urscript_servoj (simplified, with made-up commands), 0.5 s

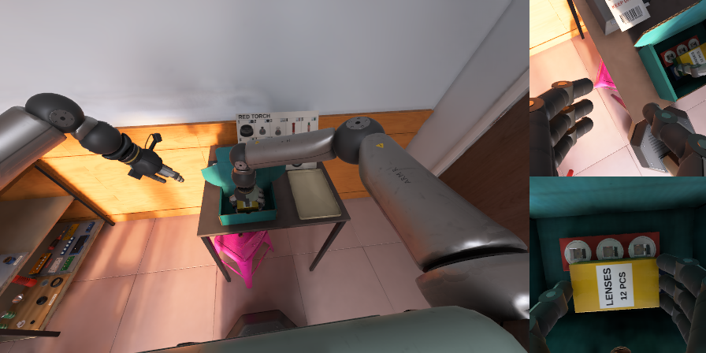R joints 90 6 -110 83 -67 -12 -104, 577 12 866, 25 0 -97, 2 -100 1, 87, tips 0 -55 145, 23 46 147, 0 49 147, -23 49 146. L joints 80 58 -67 102 -81 -2 -168, 595 265 1036, 29 -29 -91, -51 -85 10, 50, tips 0 35 145, 23 -33 147, 0 -33 147, -23 -33 147. Torso joints 761. Base. Camera 135 -7 1488, 68 -8 -73, -12 -99 0
right: servoj([1.5729, 0.1058, -1.9231, 1.4529, -1.1644, -0.2090, -1.8117])
right: rq_move(79)
right: set_thumb([0.000, -0.055, 0.145])
right: set_index([0.023, 0.046, 0.147])
right: set_middle([0.000, 0.049, 0.147])
right: set_ring([-0.023, 0.049, 0.146])
left: servoj([1.3916, 1.0083, -1.1706, 1.7718, -1.4088, -0.0335, -2.9266])
left: rq_move(153)
left: set_thumb([0.000, 0.035, 0.145])
left: set_index([0.023, -0.033, 0.147])
left: set_middle([0.000, -0.033, 0.147])
left: set_ring([-0.023, -0.033, 0.147])
set_torso([0.761])
set_base([0.000, 0.000, 0.0000])

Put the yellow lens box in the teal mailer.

right: servoj([1.5710, 0.1052, -1.9239, 1.4479, -1.1618, -0.2075, -1.8151])
right: rq_move(73)
right: set_thumb([0.000, -0.057, 0.145])
right: set_index([0.023, 0.048, 0.146])
right: set_middle([0.000, 0.050, 0.147])
right: set_ring([-0.023, 0.050, 0.146])
left: rq_move(154)
set_base([0.000, 0.000, 0.0001])
